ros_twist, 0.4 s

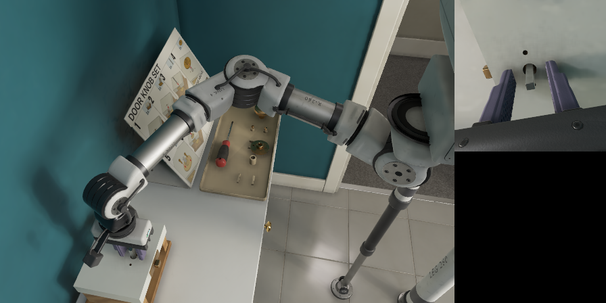R 783 223 141, 1 1 -100, 100 0 1, 35. Base. Camera 492 546 926, 13 -63 -76, -98 -19 -1

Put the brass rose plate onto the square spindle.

twist: {linear: {x: 0.000, y: 0.000, z: 0.016}, angular: {x: 0.00, y: 0.00, z: 0.00}}
gripper: {position: 0.040}
cmd_vel: {linear: {x: 0.000, y: 0.000}, angular: {z: 0.000}}
